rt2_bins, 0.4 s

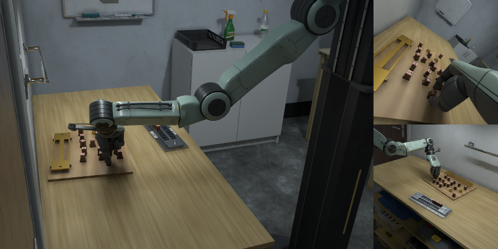R 702 -148 45, -2 -5 -100, -32 -95 6, 9, tips 19 36 148, 21 77 150, 8 52 90, -13 48 80. Base. Camera 795 1110 774, -26 -86 -43, -96 26 4

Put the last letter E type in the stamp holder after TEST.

0 128 128 128 128 128 128 247 128 131 128 128 125 128 128 128 128 128 128 128 128 128 128
